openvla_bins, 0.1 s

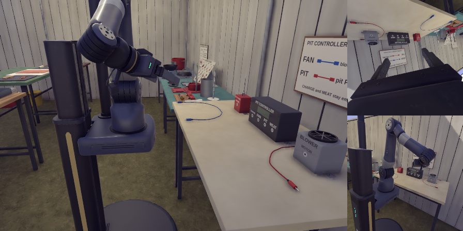R -30 -110 647, 65 24 72, -70 -18 69, 90. Base. Camera 438, 1 -94 -35

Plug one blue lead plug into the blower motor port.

133 129 142 123 111 105 200 128 128 128
